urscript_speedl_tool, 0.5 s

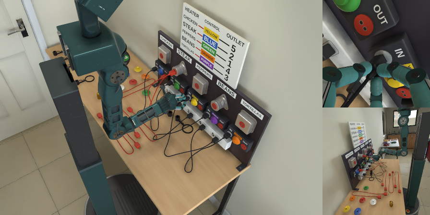R 139 1125 1102, 74 41 54, 68 -46 -58, 13, tips 0 -17 153, 9 5 151, -16 9 153. Base. Camera 1308, 1 73 68, 100 -1 0

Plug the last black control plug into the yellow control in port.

speedl(in_tool([-0.010, -0.010, -0.018, 0.03, -0.02, 0.00]), a=5)
rq_move(235)
set_thumb([0.000, -0.016, 0.001])
set_index([0.016, 0.011, 0.004])
set_middle([-0.016, 0.008, 0.004])
set_base([0.000, 0.000, 0.000])
